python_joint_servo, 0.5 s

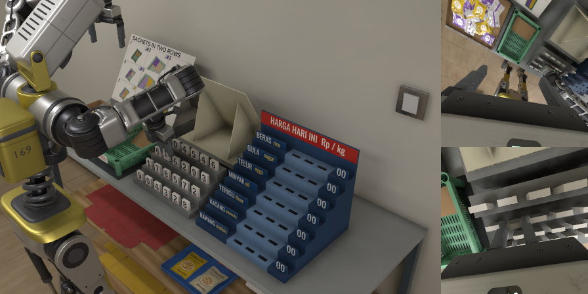R joints 102 9 -125 101 79 -55 96, 433 -15 121, 26 1 -97, 1 -100 -1, 29. L joints 131 45 -99 93 -59 108 -112, 403 220 469, 0 0 -100, 30 -95 0, 110. Torso joints 477. Base. Camera -445 -1208 1043, 59 61 -53, 71 -70 -2
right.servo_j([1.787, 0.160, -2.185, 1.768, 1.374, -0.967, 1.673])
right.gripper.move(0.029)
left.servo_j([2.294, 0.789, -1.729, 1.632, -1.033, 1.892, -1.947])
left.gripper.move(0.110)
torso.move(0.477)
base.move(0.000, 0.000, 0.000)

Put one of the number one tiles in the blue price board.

right.servo_j([1.951, 0.308, -2.134, 1.934, 1.485, -1.031, 1.606])
right.gripper.move(0.019)
left.servo_j([2.296, 0.786, -1.728, 1.628, -1.032, 1.895, -1.948])
torso.move(0.476)
